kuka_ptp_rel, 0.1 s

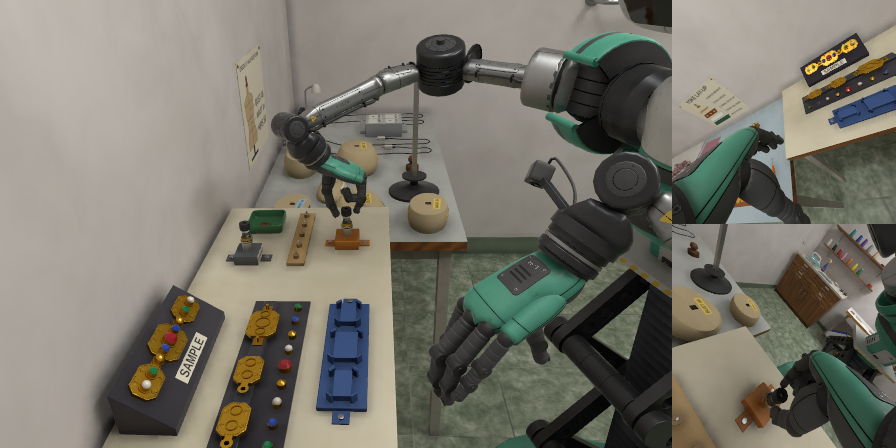R joints 108 52 -114 71 -71 113 13, 464 -396 902, -1 0 -100, -100 -6 1, 16, tips 15 25 124, 15 69 125, 6 43 73, -10 40 65, -21 40 59. L joints 58 55 -38 133 51 -98 55, 457 180 993, 0 0 -100, -100 0 0, 96, tips 15 12 123, 21 -106 124, 4 -106 125, -12 -107 122, -28 -104 102. Torso joints 227. Base. Camera 696 551 1388, -19 -86 -47, -97 24 -5

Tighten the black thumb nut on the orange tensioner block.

R: PTP_REL {A1 1.63, A2 1.07, A3 -1.28, A4 5.13, A5 -4.94, A6 -1.11, A7 -7.41}
R: GRIP(16.1)
R: SET_little({little_x -0.4, little_y -1.1, little_z 0.6})
